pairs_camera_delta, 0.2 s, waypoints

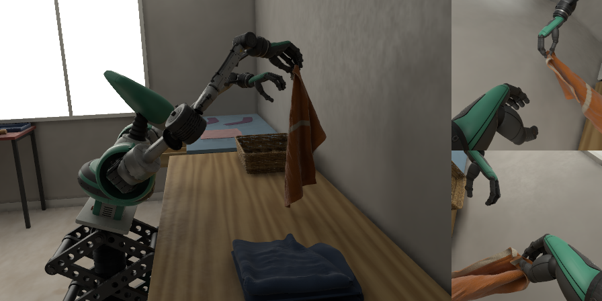R 234 -274 1459, 72 66 20, 40 -63 66, 0, tips 21 46 121, 21 65 127, 4 57 125, -12 53 122, -27 56 109. L 201 -231 1727, 60 74 -29, -47 62 63, 51, tips 15 -14 124, 21 -80 125, 4 -80 126, -12 -80 122, -28 -82 109. Base. Camera 1393, -4 -97 -24

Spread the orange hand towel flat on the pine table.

R: position x=-13 y=+0 z=+1 rotation rx=-0.1 ry=-0.2 rz=+0.7 grip=-1 thumb thumb_x=-2 thumb_y=+23 thumb_z=-12 index index_x=-1 index_y=-24 index_z=-9 middle middle_x=+0 middle_y=-7 middle_z=-4 ring ring_x=+0 ring_y=+1 ring_z=+0 little little_x=+0 little_y=+0 little_z=+0 | L: position x=-19 y=+18 z=+3 rotation rx=-1.3 ry=+3.3 rz=+1.6 grip=+1 thumb thumb_x=-1 thumb_y=+1 thumb_z=+0 index index_x=+0 index_y=+0 index_z=+0 middle middle_x=+0 middle_y=+0 middle_z=+0 ring ring_x=+0 ring_y=+0 ring_z=+0 little little_x=+0 little_y=+0 little_z=+0 | base forward=+0 left=+0 turn_left=+0.0
